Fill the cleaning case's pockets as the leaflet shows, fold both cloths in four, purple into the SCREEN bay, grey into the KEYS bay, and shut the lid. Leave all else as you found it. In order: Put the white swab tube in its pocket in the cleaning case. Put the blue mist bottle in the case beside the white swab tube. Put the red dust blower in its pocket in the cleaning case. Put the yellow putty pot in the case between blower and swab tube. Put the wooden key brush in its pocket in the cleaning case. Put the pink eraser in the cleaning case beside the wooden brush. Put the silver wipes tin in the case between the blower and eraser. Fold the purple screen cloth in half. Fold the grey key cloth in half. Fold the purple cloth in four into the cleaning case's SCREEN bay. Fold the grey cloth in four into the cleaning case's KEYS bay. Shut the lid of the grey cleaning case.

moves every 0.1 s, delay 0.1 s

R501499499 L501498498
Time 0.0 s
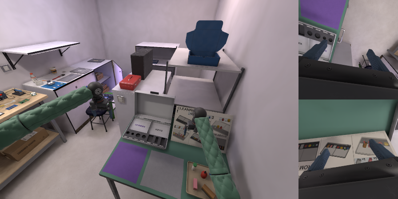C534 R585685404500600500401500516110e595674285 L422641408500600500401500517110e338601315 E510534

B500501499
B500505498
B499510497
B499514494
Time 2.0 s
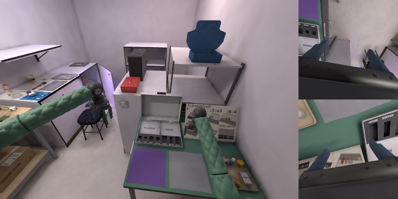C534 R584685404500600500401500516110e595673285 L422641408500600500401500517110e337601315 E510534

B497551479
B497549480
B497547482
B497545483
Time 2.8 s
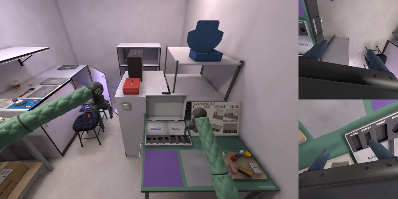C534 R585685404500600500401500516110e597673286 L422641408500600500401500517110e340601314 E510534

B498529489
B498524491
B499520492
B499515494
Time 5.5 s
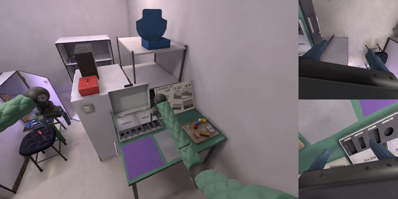C538 R522684422500600500402500482110e571672314 L367640371500600500402500482110e319600254 E490537

R509500502501505500500e511494508
R512501503501507500500e515493509
R515502505501509500500e518492509
R519502506502511500500e523491510
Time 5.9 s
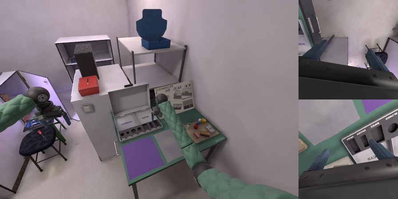C538 R525685424501600501401501489110e577671315 L367640371500600500402500482110e319600254 E490537

R521502506502512501500e526489510
R524503505501514501500e530487509
R527504505501516500500e533485510
R529505505501517500500e534484509
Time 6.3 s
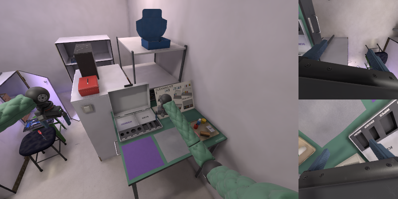C538 R533687426501600503400501508110e590668317 L367640371500600500402500482110e319600254 E490537

R531505505501518501500e535483508
R534504504501519501500e537481507
R536504503500520501500e537480506
R537503502500520502500e536478506
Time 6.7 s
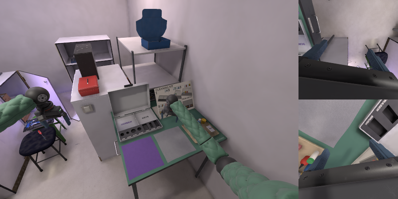C538 R546689429502600504406500535110e607661319 L367640371500600500402500482110e319600254 E490537

R538503500500521502500e536477504
R537503499499520501500e533477504
R537502499499520501500e531477504
R535501498499519501500e528478502
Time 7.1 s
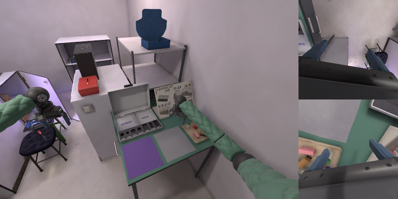C538 R562691430501600503422499562110e625651319 L367640371500600500402500482110e319600254 E490537

R535501497499519501500e526479501
R532501497499517501500e522481500
R529500496499515501500e518483501
R525499496499513501500e514485501
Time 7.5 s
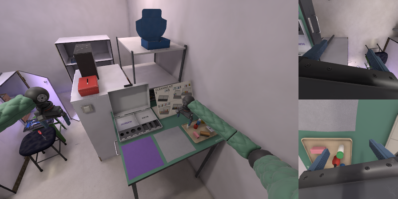C538 R576692429501600501443499582110e639641318 L366640371500600500402500482110e318600254 E490537

R520499497500511500500e510488502
R516498498500508500500e506492503
R512498498500506500500e503495503
R506499498e498498504
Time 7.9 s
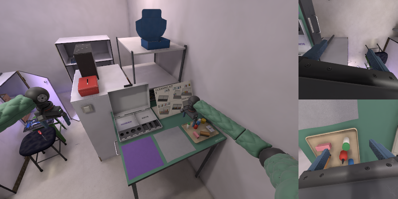C538 R586692428500600500457500590110e646635316 L366640371500600500402500482110e318600254 E490537

R502498498500501500500
hold
hold
hold
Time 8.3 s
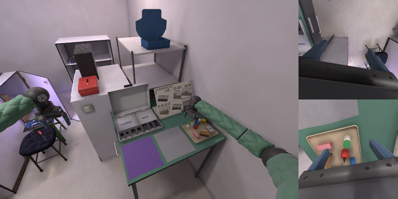C538 R587692428500600500460500592110e647634316 L366640371500600500402500482110e318600254 E490537

hold
hold
R501498498
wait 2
R501500499500500500460
R501506498500500501460
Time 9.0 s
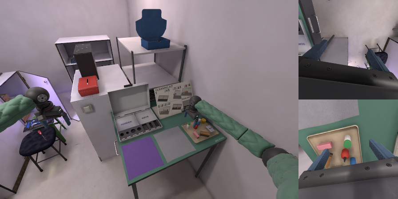C538 R587692428500600500460500592110e647634315 L366640371500600500402500482110e318600254 E490537

R502513497500500501460
R502520497500500500460
R501524498500500500500
R500521499
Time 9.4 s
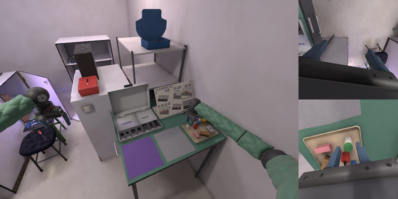C538 R588698427500600500460500592041e647636314 L366640371500600500402500482110e318600254 E490537

R500515499
R501507499
R501501499
hold
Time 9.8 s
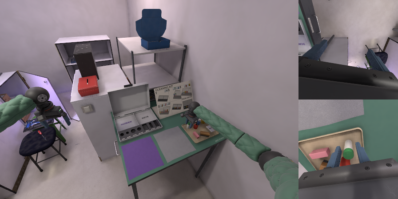C538 R588706427500600500460500592040e645639314 L366640371500600500402500482110e318600254 E490537

R500498499500500500479
hold
hold
hold
hold
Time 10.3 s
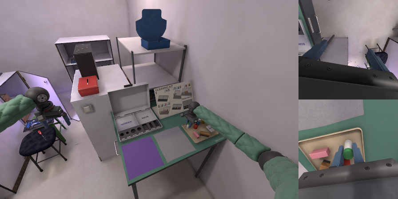C538 R588705427500600500460500592023e645639314 L366640371500600500402500482110e318600254 E490537

hold
R501493499500500500494
R501483499
R500470499
R499459499e504488509
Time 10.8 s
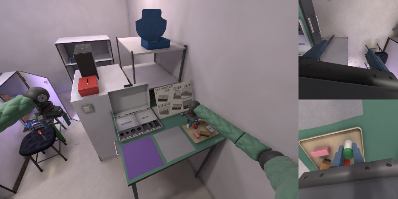C538 R588702427500600500460500592023e645638314 L366640371500600500402500482110e318600254 E490537

R489456497
R472463495
R457475494
R450489493
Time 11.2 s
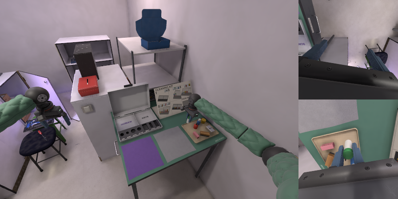C538 R582685426500600500460500592023e646634317 L366640371500600500402500482110e318600254 E490537

R447497493
R446499492e468514517
R446500491e467513517
R447499491e465513517
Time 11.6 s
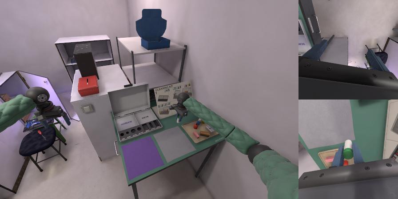C538 R562683424500600500460500592023e636639323 L366640371500600500402500482110e318600254 E490537

R447499492
R447499492
R448500492
R447499492
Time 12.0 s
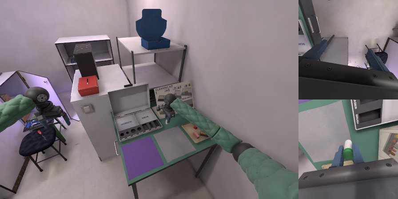C538 R536683420500600499460501592023e622645328 L367640370500600500402500482110e319600254 E490537

R447499492e459508516
R448499492e459506516
R448499493e457506514
R447499492e454505513
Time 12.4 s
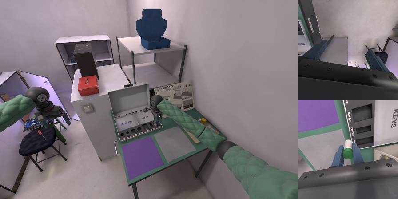C538 R512683417500600500460500592023e606649334 L367640370500600500402500482110e319600254 E490537

R448499492e455504512
R447499492e453503512
R448498492e453502511
R447498491e452500510
